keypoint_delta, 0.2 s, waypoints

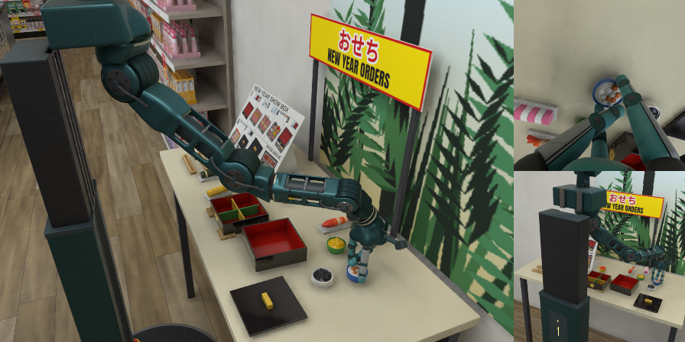R 272 769 845, 0 100 0, -97 0 -23, 58, tips 0 35 135, 35 20 164, -31 18 164. Base. Camera 810, -1 49 87, 100 2 0

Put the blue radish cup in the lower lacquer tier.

R498479502485500497515500503t500500501i468482492m531482492
